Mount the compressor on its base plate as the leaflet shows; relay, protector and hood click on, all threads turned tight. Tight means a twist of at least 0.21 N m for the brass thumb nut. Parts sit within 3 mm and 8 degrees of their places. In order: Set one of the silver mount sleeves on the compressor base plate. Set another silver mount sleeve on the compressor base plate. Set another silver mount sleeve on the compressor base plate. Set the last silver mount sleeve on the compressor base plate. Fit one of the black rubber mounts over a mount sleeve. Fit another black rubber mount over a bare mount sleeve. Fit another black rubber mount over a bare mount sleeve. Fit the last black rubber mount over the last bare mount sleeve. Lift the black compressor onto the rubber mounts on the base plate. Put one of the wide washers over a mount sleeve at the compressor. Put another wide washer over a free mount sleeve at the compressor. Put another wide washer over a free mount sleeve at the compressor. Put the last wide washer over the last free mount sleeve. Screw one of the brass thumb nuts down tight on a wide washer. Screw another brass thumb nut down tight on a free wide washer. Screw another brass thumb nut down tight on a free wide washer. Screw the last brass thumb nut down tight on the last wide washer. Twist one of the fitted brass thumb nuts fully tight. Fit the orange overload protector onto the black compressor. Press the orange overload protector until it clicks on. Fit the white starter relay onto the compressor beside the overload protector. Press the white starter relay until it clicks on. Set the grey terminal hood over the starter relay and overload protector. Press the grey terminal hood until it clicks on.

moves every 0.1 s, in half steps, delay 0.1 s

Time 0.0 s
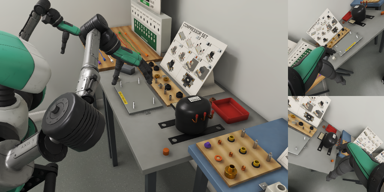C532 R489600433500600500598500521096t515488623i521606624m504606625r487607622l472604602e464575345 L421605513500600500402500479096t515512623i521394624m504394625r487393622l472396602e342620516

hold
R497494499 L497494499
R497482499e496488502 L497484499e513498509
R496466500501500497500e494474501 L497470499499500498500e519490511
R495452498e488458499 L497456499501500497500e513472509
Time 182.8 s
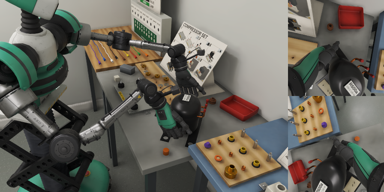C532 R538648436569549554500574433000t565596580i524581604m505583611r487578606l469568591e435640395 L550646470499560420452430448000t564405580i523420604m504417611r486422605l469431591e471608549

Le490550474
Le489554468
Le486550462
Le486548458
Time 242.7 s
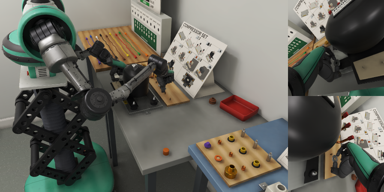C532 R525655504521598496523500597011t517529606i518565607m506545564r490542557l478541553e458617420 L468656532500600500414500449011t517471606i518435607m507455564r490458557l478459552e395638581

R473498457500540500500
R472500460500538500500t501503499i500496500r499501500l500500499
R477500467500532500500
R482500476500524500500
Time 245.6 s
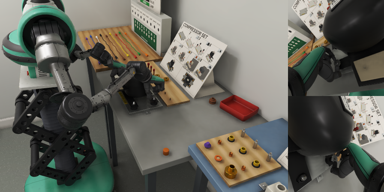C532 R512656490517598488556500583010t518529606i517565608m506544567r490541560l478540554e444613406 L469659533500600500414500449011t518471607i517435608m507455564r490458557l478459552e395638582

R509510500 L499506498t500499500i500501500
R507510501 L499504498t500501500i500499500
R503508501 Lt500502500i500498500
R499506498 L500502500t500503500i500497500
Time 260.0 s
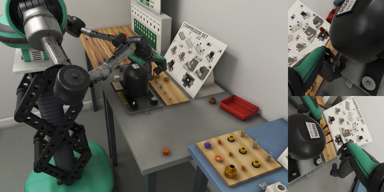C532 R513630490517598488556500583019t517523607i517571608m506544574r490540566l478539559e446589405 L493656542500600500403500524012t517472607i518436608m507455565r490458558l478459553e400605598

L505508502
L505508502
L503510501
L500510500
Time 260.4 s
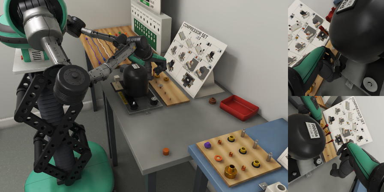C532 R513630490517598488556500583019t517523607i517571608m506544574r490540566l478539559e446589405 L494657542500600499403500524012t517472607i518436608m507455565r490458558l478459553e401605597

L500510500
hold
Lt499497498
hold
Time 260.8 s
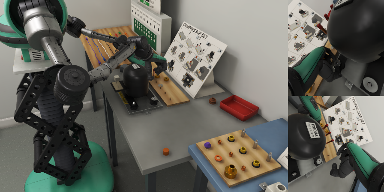C532 R513630490517598488556500583019t517523607i517571608m506544574r490540566l478539559e446589405 L494659542500600500403500524012t518472607i518436608m507455565r490458558l478459553e401605597

R501500502500502500500
R511506510500508500500 L500504500t499498498i501503498
R525512519500516500500 L500506500t499499499i500502499m500500501r500500501
R541520529500528500500 L499506498t500499500i500501500m500500501r500500501
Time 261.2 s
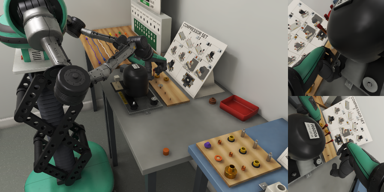C532 R514630491517598488558500582019t517523607i517571608m506544574r490540566l478539559e446590406 L494659542500600500403500524012t517472607i518436608m507455565r490458558l478459553e401605597

R551524538500536500500 L500504500t500501500i500499500m500500499r500500499
R554526543500538500500 L500504500t500502500m500500499r500500499
R550526545499540498500 Lt500503500i500498500
R542528546499540498500 Lt500503500i500497500
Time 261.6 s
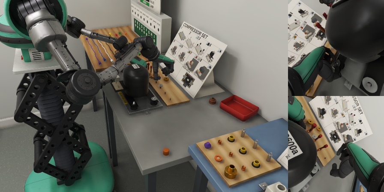C532 R525636499513598484577501564019t517523607i517571608m506544574r490540566l478539559e452601424 L494660542500600500403500524013t517473607i518435608m507455564r490458557l478459552e400606597

R534528548501540497500 L500496500t500505500i499494500m500500502r500500501l500500501
R523528549501540497500 L500478500t500503500m500501505r500501502l501502503
R513528551500540500500 L494460501t500501500m500501507r500502506e503488516
R504526554500540500500 L469450506l501502503
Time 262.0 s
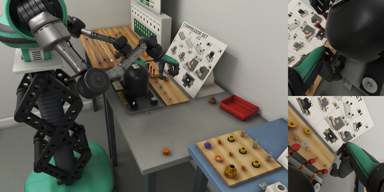C532 R531642509508598481592500540019t517523607i517571608m506544574r490540566l478539559e455607442 L494657542500600500403500524020t517478607i517429608m507456568r491459559l479460554e401605598

R496526557499540498500 L442454512m500500504r500500504l500500502
R486526558499540498500 L417470517m500500503r500500502l500500502
R476526560499538498500 L407490518r500500502l500500502
R471528560500538500500 L419498517r499500502
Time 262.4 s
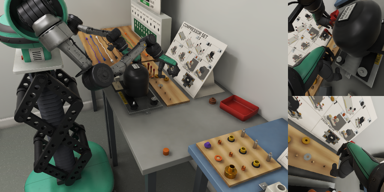C532 R530647519503598479599501516019t517523607i517571608m506544574r490540566l478539559e455608455 L483650544501600500403501524020t517477607i517429608m507456573r491460564l479461557e394603604

R470526559502538499500 L442500512l500500502
R474522548500532500500 L469500506
R482516535500522500500
R491510518500512500500
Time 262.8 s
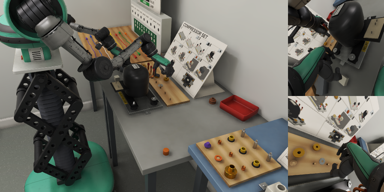C532 R524652531498598480599500490019t517523607i517571608m506544574r490540566l478539559e453608471 L470650546501600500403501524020t517477607i517429608m507456574r490460566l479461559e383602610

hold
hold
R500498500
hold
hold
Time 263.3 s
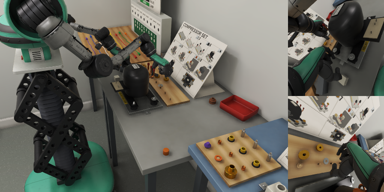C532 R523654533497598480599500484019t517523607i517571608m506544574r490540566l478539559e453607475 L470650546500600500403500524020t517477607i517429608m507456574r490460566l479461559e383602610

hold
R498514501
R497530504
R495546504
R495550504 L500500500
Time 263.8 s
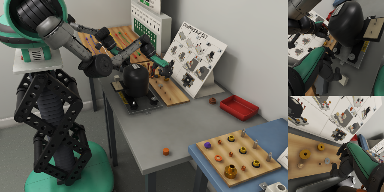C532 R522657533497598480599500484019t517523607i517571608m506544574r490540566l478539559e452608475 L470650546500600500403500524020t517477607i517429608m507456574r490460566l479461559e383602610

R497548504
R499538503
R500524500
R499514498
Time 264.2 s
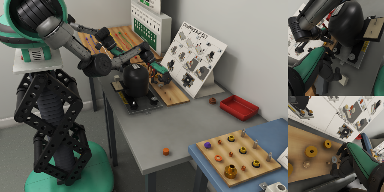C532 R522666534496598480599500484019t517523607i517571608m506544574r490540566l478539559e451608477 L470650546500600500403500524020t517477607i517429608m507456574r490460566l479461559e383602610

hold
Ri500501500
hold
Rt501505500i501496501
R500504500
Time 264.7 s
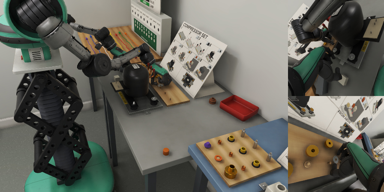C532 R522667534497598480599500484019t517523607i517571607m506544574r490540566l478539559e450608477 L470650546500600500403500524020t517477607i517429608m507456574r490460566l479461559e383602610

hold
Ri500495500
Rt500501499
Rt500502499i501495500
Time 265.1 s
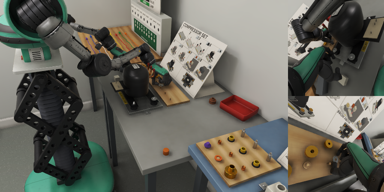C532 R523667534497598480599500484012t518528607i517567608m506544574r490540566l478539559e451608477 L470650546500600500403500524020t517477607i517429608m507456574r490460566l479461559e383602610

Rt500502500i501495500
Rt500503500
R496506500t500500499i500498499
Rt500502498i500496498m500500497r500500498l501501498
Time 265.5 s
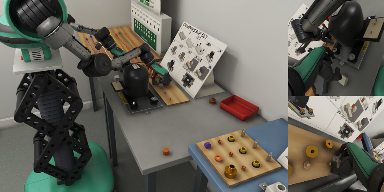C532 R523667534497598480599500484010t518529607i518566608m506544574r490540566l478539559e451608477 L470650546500600500403500524020t517477607i517429608m507456574r490460566l479461559e383602610

Rr500500497
Rt500503499m500500497l501501497
Rm500500497r500500497
Rm500500497r500500497l500500498
Rm500500497l500500498
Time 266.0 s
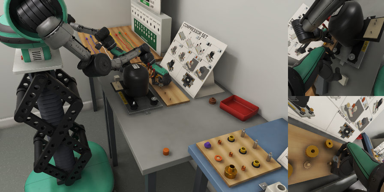C532 R522668534497598480599500484011t517529606i517566607m506544570r490540563l479540556e451608477 L470650546500600500403500524020t517477607i517429608m507456574r490460566l479461559e383602610

Rm500500497r500500497l500500498
hold
Rm500501497r500501498l500501498
R496500500
R496496500
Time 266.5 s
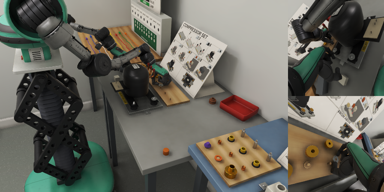C532 R522668534497598480599500484011t517529606i517566607m506544566r490541559l478540553e451608477 L470650546500600500403500524020t517477607i517429608m507456574r490460566l479461559e383602610

R497480499i500496500r500501499e507498492
R499462498
R509442487i500498500
R522428467500498500500t500502500i500498500
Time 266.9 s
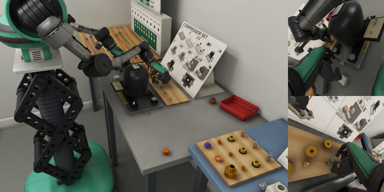C532 R522664534497598480599500484007t518531605i518562607m506545564r490542558l478541553e451608476 L470650546500600500403500524020t517477607i517429608m507456574r490460566l479461559e383602610

R537426442500494500500t500502501i500496501m500499510r500498508l501498507
R545442423500492500500t500503501
R538464426498492501500t500503501i500496501r500499507
R520484459t500503500i501495500l500500502
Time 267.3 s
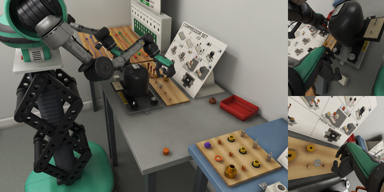C532 R528650524498598480599500488003t518533606i518559608m506543572r490540564l479539558e455608466 L470650546500600500403500524020t517477607i517429608m507456574r490460566l479461559e383602610

Rt500503500i501495500
Ri501495500
R498500501500500500500t500503500i500496500
R497502504500502500500t500496500i499507500
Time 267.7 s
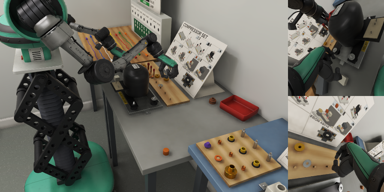C532 R531648518498598479599500490000t518537606i519553608m506544574r490540566l479539560e455608463 L470650546500600500403500524020t517477607i517429608m507456574r490460566l479461559e383602610

R490506516500508500500t500490500i498514499
R480512536500514500500t499485501i498518499
R466520558500522500500t499489502
R461524567500528500500t499494500i499506500
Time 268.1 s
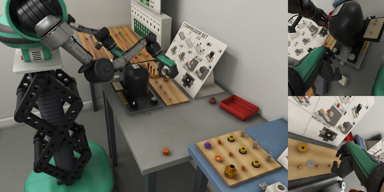C532 R529649522496598480599500485011t517529607i518565607m506544574r490540566l479539560e455608466 L471650546500600500403500524020t517477607i517429608m507456574r490460566l479461559e383602610

R467520560499524498500
R478514542499516498500e501484544
R487508519500508500500e504488518
Re504496505
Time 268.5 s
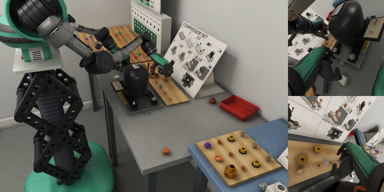C532 R522654534494598480595499468019t516523607i517571607m506544574r490540566l479539560e453605480 L470650547500600500403500524020t517477607i517429608m507456574r490460566l479461559e383602610

hold
R500500500500500500500
R500498500
hold
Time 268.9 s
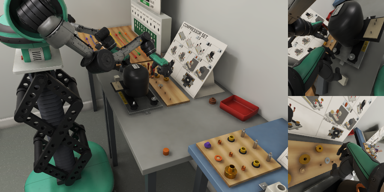C532 R522654534493598480595500468020t516523607i517571607m506544574r490540566l479539560e454605480 L470650546500600500403500524020t517477607i517429608m507456574r490460566l479461559e383602610

hold
R500514500e505496497
R500530500e509494496
R502544499e504496500
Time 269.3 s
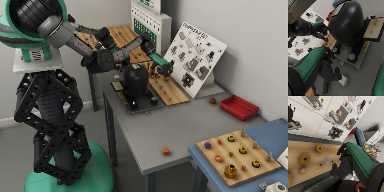C532 R522655534493598480595500468020t516523607i517571607m506544574r490540566l479539560e454604480 L470650546500600500403500524020t517477607i517429608m507456574r490460566l479461559e383602610

R502550499e500498504
R500546500e503496505
R500536500e506494504
R500524500e505494502
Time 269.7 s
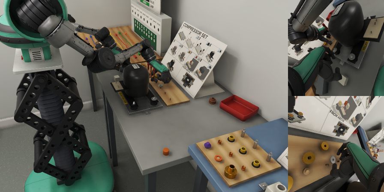C532 R522664534493598480595500467020t516523607i517571607m506544574r490540566l479539560e455603481 L470650546500600500403500524020t517477607i517429608m507456574r490460566l479461559e383602610

R500512500
R500504500
hold
hold
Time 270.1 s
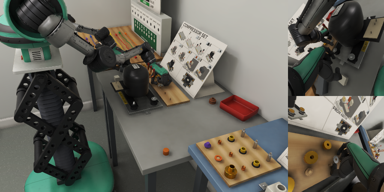C532 R522667534494598480595499467019t516523606i517571607m506544574r490540566l479539560e456603481 L470650546500600500403500524020t517477607i517429608m507456574r490460566l479461559e383602610

Rt501503500i500498501
R500504500t501505500i500496501
hold
R498506501i500496501
R496506502t500502500i500495501
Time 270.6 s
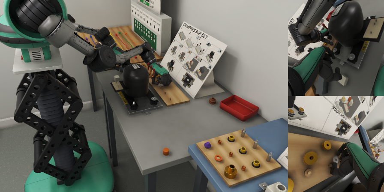C532 R522667534494598480594499467015t517527607i517569607m506544574r490540566l479539560e456602481 L470650546500600500403500524020t517477607i517429608m507456574r490460566l479461559e383602610

hold
Rt500502500i500495500
Rt500502500i501495500
Rt500502500i501495500
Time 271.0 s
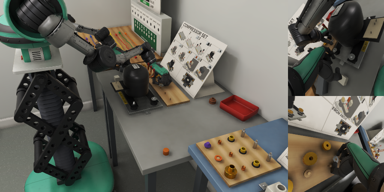C532 R523667534494598480594499467012t517529607i517567608m506544574r490540566l479539560e456602481 L470650546500600500403500524020t517477607i517429608m507456574r490460566l479461559e383602610

Rt500498500i500499500
Rt500500499i500497499m500500499r500500499l500500499
Rt501502498i501495498m500500497r500500497l501500497
hold
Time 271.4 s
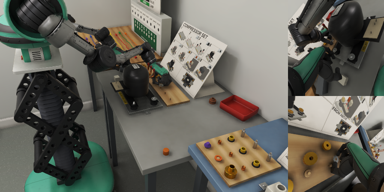C532 R523667534494598480594499467012t517529607i517567607m506544574r490540566l479539560e456602481 L470650546500600500403500524020t517477607i517429608m507456574r490460566l479461559e383602610

Rm500500497r500500497l501500497
Rt500502499m500500497r500500497l500500497
Rm500500497r500500497
Rm500500497r500500497l500500498
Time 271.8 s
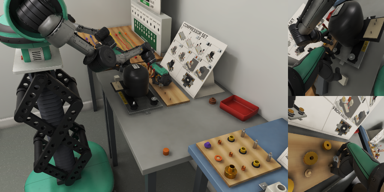C532 R522667534494598480594499467011t518529606i517566607m506544570r490540562l479539556e456602481 L470650546500600500403500524020t517477607i517429608m507456574r490460566l479461559e383602610

Rm500500497l500501498
hold
Rm500500497r500501499
hold
Rm500501499r499501499l500501499
hold
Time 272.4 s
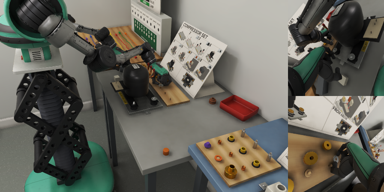C532 R522668534494598480594499467011t518529606i517566607m506544564r491541559l479540553e456602481 L470650546500600500403500524020t517477607i517429608m507456574r490460566l479461559e383602610

R496498500
R496490500r500502499
R497472499
R503452496t500502500i500498500r500501500
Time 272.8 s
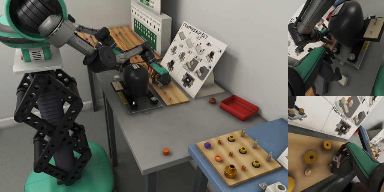C532 R522666534493598480595500467009t518530605i518563606m506545565r490542558l478541552e456603480 L470650546500600500403500524020t517477607i517429608m507456574r490460566l479461559e383602610

R514432478500496500500t500502500i500499500m500500501r500500501l500500501
R528424458500494500500t500500501i500500501m500499510r500498509l501498507
R542436431500490500500t500503501i500497502
R548452415501488502500t500504501
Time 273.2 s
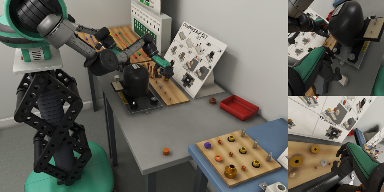C532 R526653528494598480595500470006t518532606i518562607m506544570r490541562l479539556e458603474 L470650546500600500403500524020t517477607i517429608m507456574r490460566l479461559e383602610

R532466405498484501500i501496500m500500502l500500502
R513482438498488501500t500503500i501494500
R500494478
Rt500502500i500495500
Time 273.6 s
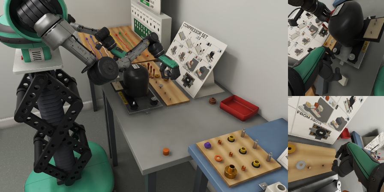C532 R531647513495598480598500479000t518536607i519557608m506543574r490541566l479539560e460604458 L471650546500600500403500524020t517477607i517429608m507456574r490460566l479461559e383602610

Ri500495500
R500500500t499502500
R496502506t500495500i499508500
R488510526500498500500t499490500i498515499
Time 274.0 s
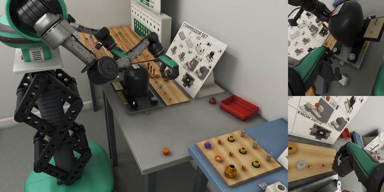C532 R531647514495598479598500479000t517538607i519552609m506543574r490541566l479539560e460604458 L470650546500600500403500524020t517477607i517429608m507456574r490460566l479461559e383602610

R478518551500496500500t499486500i498518499
R466528576500494500500
R462532587500494500500t500494500
R467528575500494500500
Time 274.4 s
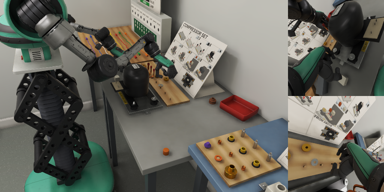C532 R526651525496598479598501482018t516524607i517570608m506543574r490541566l479539560e459605465 L470650546500600500403500524020t517477607i517429608m507456574r490460566l479461559e383602610

R478518551502496499500
R489508523
hold
hold
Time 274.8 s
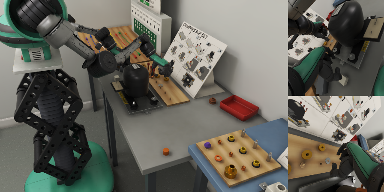C532 R522655534497598480599500484019t517523607i517571607m506543574r490541566l479539560e457605473 L470650546500600500403500524020t517477607i517429608m507456574r490460566l479461559e383602610

hold
hold
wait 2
R500514500
R502530499
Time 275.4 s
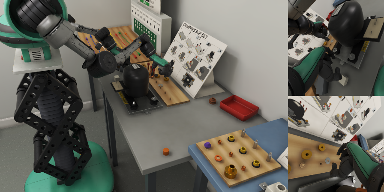C532 R522655534497598480599500484019t517523607i517571607m506543574r490541566l479539560e457605473 L470650546500600500403500524020t517477607i517429608m507456574r490460566l479461559e383602610

R501544497
R501548497
R499544498
R500536500
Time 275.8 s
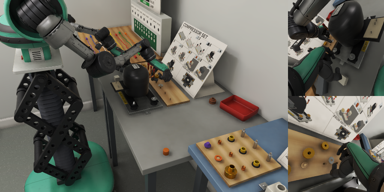C532 R522663534496598480599500484019t517523607i517571607m506543574r490541566l479539560e455605474 L470650546500600500403500524020t517477607i517429608m507456574r490460566l479461559e383602610

R500524500
R500514500
hold
hold
